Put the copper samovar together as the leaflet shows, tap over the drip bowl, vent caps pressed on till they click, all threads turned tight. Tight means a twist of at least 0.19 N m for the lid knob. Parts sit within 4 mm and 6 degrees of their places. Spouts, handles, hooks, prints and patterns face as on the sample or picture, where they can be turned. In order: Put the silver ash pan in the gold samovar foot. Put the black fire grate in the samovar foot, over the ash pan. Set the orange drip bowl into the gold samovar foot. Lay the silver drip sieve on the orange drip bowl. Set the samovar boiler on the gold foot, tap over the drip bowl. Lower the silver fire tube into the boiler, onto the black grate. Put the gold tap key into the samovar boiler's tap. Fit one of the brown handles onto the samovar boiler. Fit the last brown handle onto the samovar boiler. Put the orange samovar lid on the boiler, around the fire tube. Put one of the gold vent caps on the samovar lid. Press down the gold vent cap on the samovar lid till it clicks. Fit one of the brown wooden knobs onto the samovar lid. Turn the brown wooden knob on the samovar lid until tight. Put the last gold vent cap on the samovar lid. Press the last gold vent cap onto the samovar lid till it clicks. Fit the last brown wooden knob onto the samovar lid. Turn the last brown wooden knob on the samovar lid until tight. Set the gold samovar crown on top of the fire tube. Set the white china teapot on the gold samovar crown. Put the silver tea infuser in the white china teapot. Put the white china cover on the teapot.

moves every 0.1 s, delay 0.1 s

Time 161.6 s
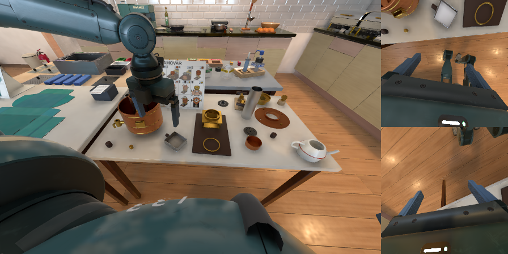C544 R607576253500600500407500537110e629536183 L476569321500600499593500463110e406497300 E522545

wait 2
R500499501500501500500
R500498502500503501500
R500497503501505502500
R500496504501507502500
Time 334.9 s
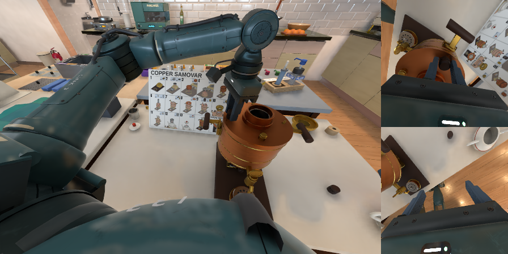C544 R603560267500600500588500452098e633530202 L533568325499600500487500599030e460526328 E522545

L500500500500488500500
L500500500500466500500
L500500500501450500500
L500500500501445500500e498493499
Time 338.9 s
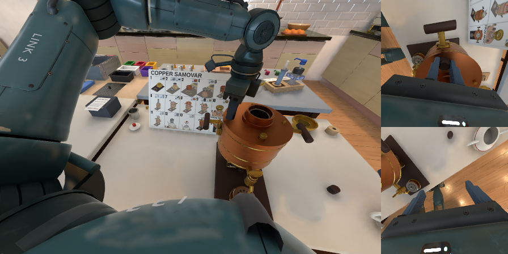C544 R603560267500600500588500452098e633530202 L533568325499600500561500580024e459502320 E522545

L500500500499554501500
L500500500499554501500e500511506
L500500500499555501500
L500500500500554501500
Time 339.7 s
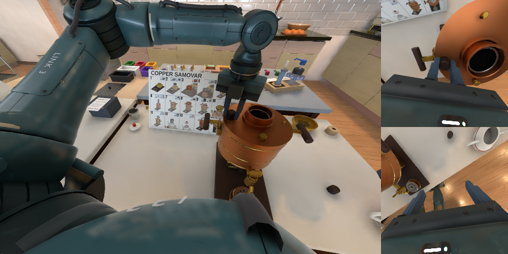C544 R603560267500600500588500452098e633530202 L534568325500600500579500438024e458512325 E522545

L499500499500532502500e502501500
L499500499500543502500
L499500499500553501500
L499500499500557501500e501509503
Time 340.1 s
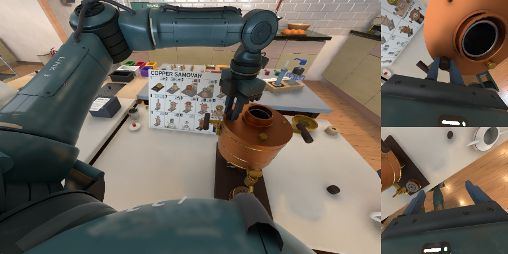C544 R603560267500600500588500452098e633530202 L533568325499600500534500406024e458515325 E522545

L500500499500546501500
L500500498500524500500
hold
hold
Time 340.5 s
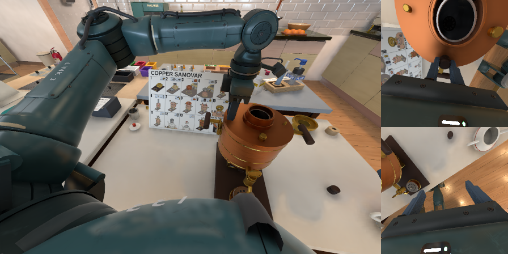C545 R603560267500600500588500452098e633530202 L533568325499600501475500403025e458518326 E522545

hold
L500500496499500500500
L499500495499498500500
hold
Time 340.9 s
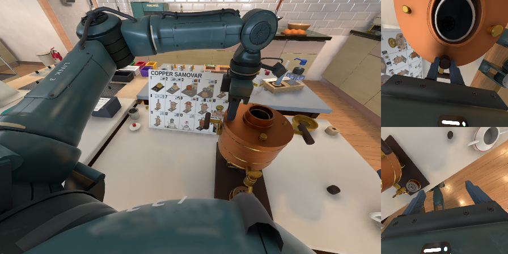C545 R603560267500600500588500452098e633530202 L533568325499600501477500403025e458518326 E522545

hold
hold
L500500497499500500510
L500500497499500500508
hold
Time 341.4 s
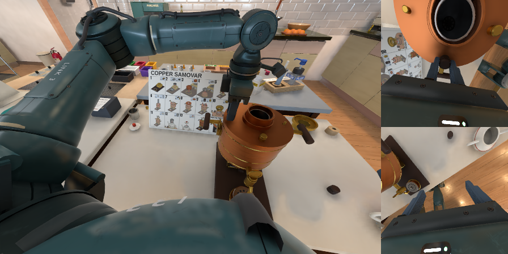C544 R603560267500600500588500452098e633530202 L533568324499600500476500403033e458518326 E522545

hold
L500497500
L500492502501500500500
L500486503
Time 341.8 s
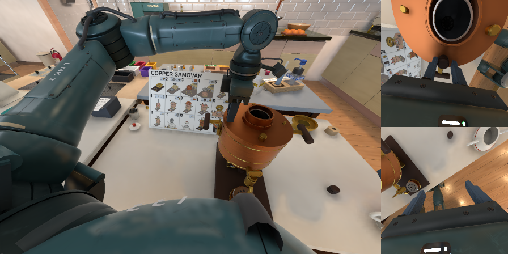C544 R603560267500600500588500452098e633530202 L533567324499600500477499403033e458518326 E522545

L500482502
L493478506500497499500
L481474517499492497500e477488497
L469475528499488495500
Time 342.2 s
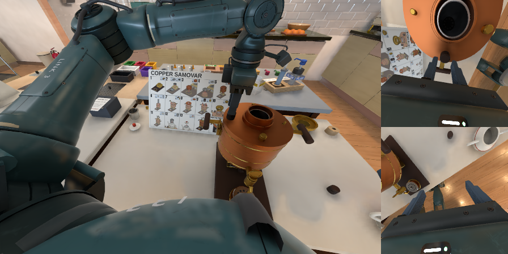C544 R603560267500600500588500452098e633530202 L532560326500600501478501402033e457515326 E522545

L463479534499486494500
L461484535500486494500
L460486536500486494500
L460488536500486494500
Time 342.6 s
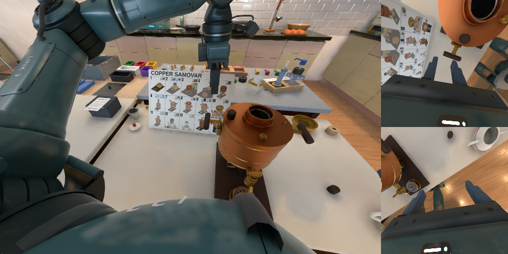C544 R603560267500600500588500452098e633530202 L515550341509600501500501400033e437514324 E522545

L460489537500486494500e466504493
L460491537501486494500e469503492
L459491537502487494500e472504492
L459493538502487495500e476506493
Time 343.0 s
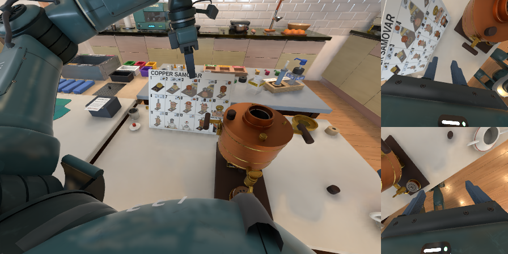C544 R603560267500600500588500452098e633530202 L500546355517599503518500402033e426515322 E522545

L459495538502486495500e479506493
L459496538502486494500e482506494
L458497538502486494500e484506494
L458499538503486495500
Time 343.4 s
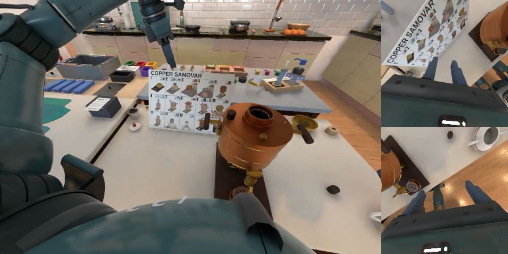C544 R603560267500600500588500452098e633530202 L483544371524597510537500407033e417518319 E522545

L458501539503486495500
L459503539504486495500
L459506538504486496500
L459508538504486496500
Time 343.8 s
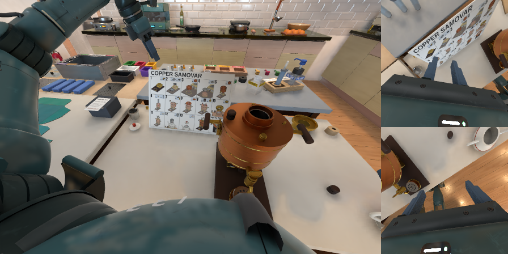C544 R603560267500600500588500452098e633530202 L465544388528594519555500417033e413521318 E522545

L459511538504486496500e500504501
L460516537505486496500e500505502
L461521536505486496500e501508502
L464529533505487496500
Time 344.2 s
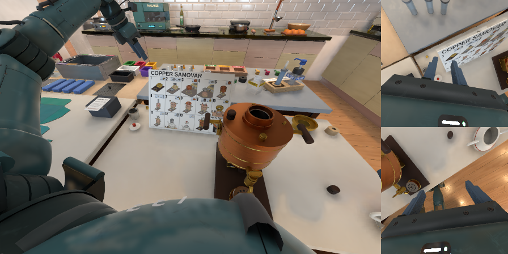C544 R603560267500600500588500452098e633530202 L447549404529591530571500430033e412523318 E522545

L469535530505487496500
L475542524505486497500
L483548517506486497500
L490553510505489498500
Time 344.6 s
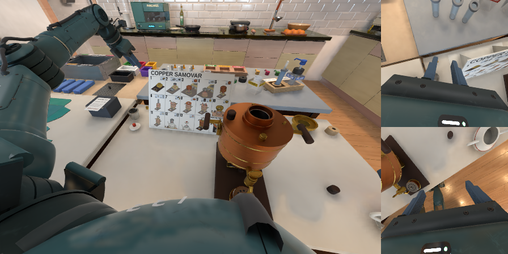C544 R603560267500600500588500452098e633530202 L434563416527587542584500445033e412530320 E522545

L496555504502494499500
L500556501501498499500e494520497
L501556500e498518499
L499555499500500500500
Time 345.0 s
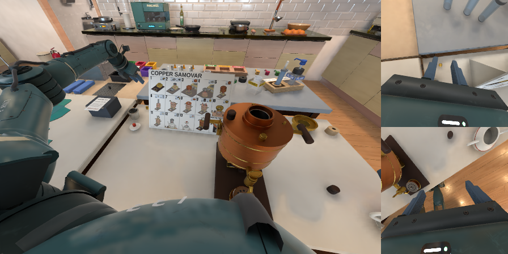C544 R603560267500600500588500452098e633530202 L431590419524584548589500455033e407542318 E522545

L500553500
L500547500
L501536500
L500523499
